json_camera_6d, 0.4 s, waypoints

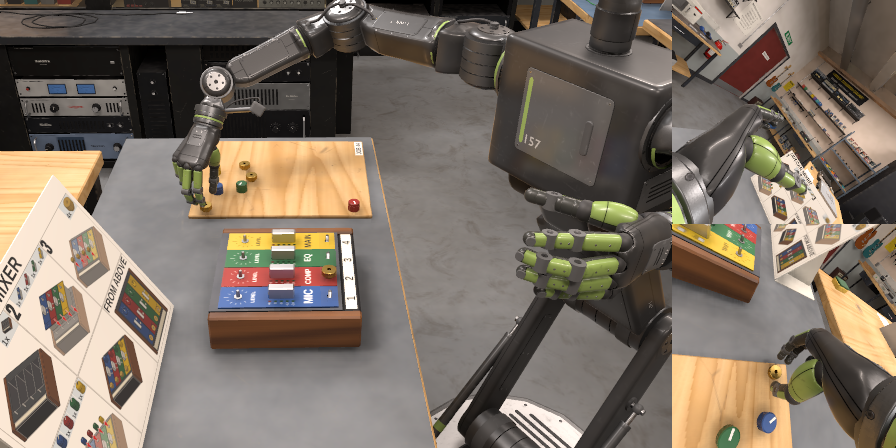R -268 -62 1410, 0 84 54, -40 50 -77, 36, tips 15 21 124, 24 72 125, 6 72 125, -10 40 66, -21 39 60. L 194 -4 668, -95 -24 17, 26 -41 87, 96, tips 15 12 123, 21 -106 124, 4 -106 125, -13 -107 122, -28 -104 102. Base. Camera 782, 2 -83 -55
{"right": {"position": [-0.268, -0.062, 1.410], "rotation": [0.917, 0.218, -0.334, -0.399, 0.498, -0.770], "gripper": 0.036, "thumb": [0.015, 0.021, 0.124], "index": [0.024, 0.072, 0.125], "middle": [0.006, 0.072, 0.125], "ring": [-0.010, 0.040, 0.066], "little": [-0.021, 0.039, 0.060]}, "left": {"position": [0.194, -0.004, 0.668], "rotation": [0.141, -0.877, -0.459, 0.262, -0.414, 0.872], "gripper": 0.096, "thumb": [0.015, 0.012, 0.123], "index": [0.021, -0.106, 0.124], "middle": [0.004, -0.106, 0.125], "ring": [-0.013, -0.107, 0.122], "little": [-0.028, -0.104, 0.102]}, "base": [0.000, 0.000, 0.000]}

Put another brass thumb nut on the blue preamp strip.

{"right": {"position": [-0.270, -0.043, 1.419], "rotation": [0.917, 0.219, -0.334, -0.399, 0.498, -0.770], "gripper": 0.021, "thumb": [0.015, 0.028, 0.124], "index": [0.024, 0.063, 0.125], "middle": [0.006, 0.063, 0.125], "ring": [-0.010, 0.040, 0.065], "little": [-0.021, 0.039, 0.059]}, "left": {"position": [0.194, -0.004, 0.667], "rotation": [0.142, -0.877, -0.460, 0.262, -0.415, 0.871], "gripper": 0.096, "thumb": [0.015, 0.012, 0.123], "index": [0.021, -0.106, 0.124], "middle": [0.004, -0.106, 0.125], "ring": [-0.013, -0.107, 0.122], "little": [-0.028, -0.104, 0.102]}, "base": [0.000, 0.000, 0.000]}
